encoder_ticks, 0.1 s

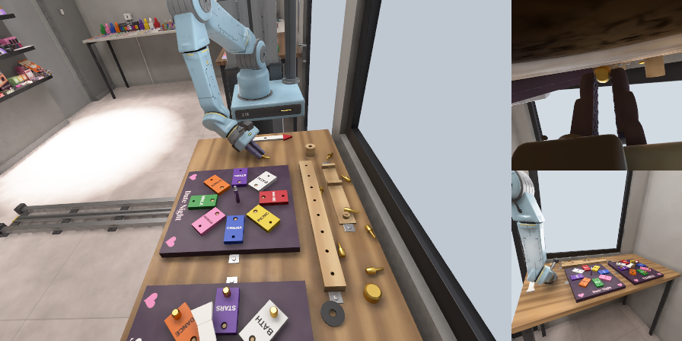R joints 25 53 5 128 84 57 -18, 490 5 -2, 39 70 -60, -88 48 0, 12. Torso joints 511. Base. Camera 1169 35 471, -78 -6 -62, 1 99 -10
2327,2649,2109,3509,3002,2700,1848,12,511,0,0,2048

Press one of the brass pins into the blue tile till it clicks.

2316,2604,2103,3510,2966,2688,1910,6,511,0,0,2048
